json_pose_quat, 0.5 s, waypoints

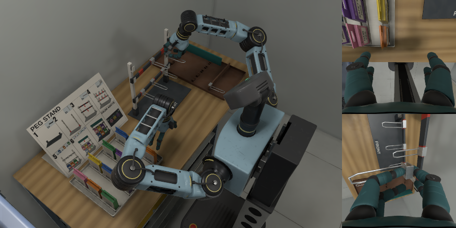R 538 -234 1119, 34 0 -94, 94 0 34, 8, tips 19 4 121, 19 28 135, -19 43 131, -19 7 118. L 366 86 974, 6 -5 -100, 2 -100 5, 112, tips 19 66 131, 19 -66 131, -19 -66 131, -19 66 131. Base. Camera -84 669 2015, 36 -52 -77, -82 -58 0
{"right": {"position": [0.538, -0.234, 1.119], "rotation": [0.123, 0.696, 0.697, 0.123], "gripper": 0.008, "thumb": [0.019, 0.004, 0.121], "index": [0.019, 0.028, 0.135], "middle": [-0.019, 0.043, 0.131], "ring": [-0.019, 0.007, 0.118]}, "left": {"position": [0.366, 0.086, 0.974], "rotation": [0.026, 0.999, 0.009, 0.029], "gripper": 0.112, "thumb": [0.019, 0.066, 0.131], "index": [0.019, -0.066, 0.131], "middle": [-0.019, -0.066, 0.131], "ring": [-0.019, 0.066, 0.131]}, "base": [0.000, 0.000, 0.000]}

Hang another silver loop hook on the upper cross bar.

{"right": {"position": [0.590, -0.120, 1.092], "rotation": [0.144, 0.676, 0.706, 0.152], "gripper": 0.000, "thumb": [0.019, 0.007, 0.120], "index": [0.019, 0.020, 0.134], "ring": [-0.019, 0.008, 0.118]}, "left": {"rotation": [0.027, 0.999, 0.009, 0.029]}}
